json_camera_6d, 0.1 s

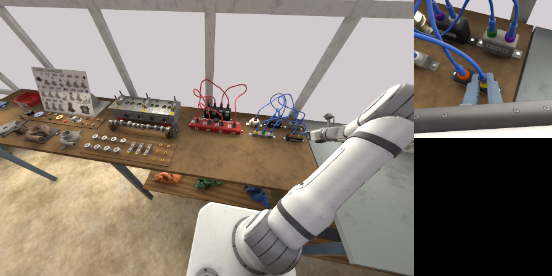R 564 -25 807, -19 -5 98, 96 -21 18, 11. Base. Head 10 50. Camera 672, 0 -64 -77
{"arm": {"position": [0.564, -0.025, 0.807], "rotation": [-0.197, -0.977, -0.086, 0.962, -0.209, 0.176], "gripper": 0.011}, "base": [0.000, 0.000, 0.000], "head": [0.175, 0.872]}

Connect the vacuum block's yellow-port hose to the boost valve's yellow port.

{"arm": {"position": [0.561, -0.013, 0.820], "rotation": [-0.197, -0.980, -0.026, 0.962, -0.198, 0.188], "gripper": 0.000}, "base": [0.000, 0.000, 0.000], "head": [0.173, 0.872]}
